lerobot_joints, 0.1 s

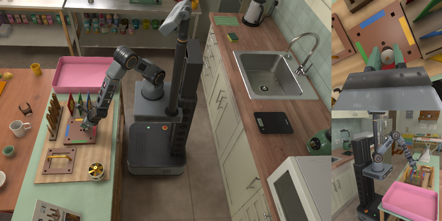R joints -43 34 114 106 -32 123, 470 255 99, 58 -15 -80, -25 -97 0, 31. Torso joints 516. Base. Camera 106 1133 1336, -8 -62 -78, -100 4 7
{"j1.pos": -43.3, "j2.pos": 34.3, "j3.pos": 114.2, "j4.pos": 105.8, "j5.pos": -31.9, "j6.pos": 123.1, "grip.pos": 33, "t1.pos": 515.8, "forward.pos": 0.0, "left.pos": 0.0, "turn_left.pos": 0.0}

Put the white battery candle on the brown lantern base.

{"j1.pos": -42.6, "j2.pos": 36.5, "j3.pos": 112.8, "j4.pos": 103.7, "j5.pos": -30.8, "j6.pos": 124.2, "grip.pos": 0, "t1.pos": 515.8, "forward.pos": 0.2, "left.pos": 0.0, "turn_left.pos": 0.0}
